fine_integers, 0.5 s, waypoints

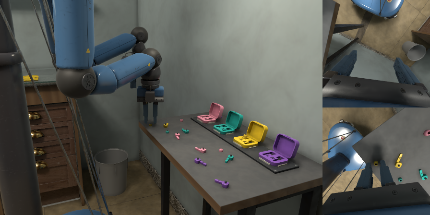R 333 -91 26, 0 0 -100, 87 -50 0, 22. L 400 136 96, 0 0 -100, -19 98 0, 94. Base. Camera -99 -914 358, 48 83 -29, 87 -50 1
33318,-9116,2649,-27157,-15757,19,2225,39997,13579,9553,3038,-31247,-9,9400,0,0,0

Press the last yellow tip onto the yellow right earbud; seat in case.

33412,-8944,1642,-27156,-15769,17,2226,39987,13578,9558,3038,-31249,-8,9400,-6,7,1
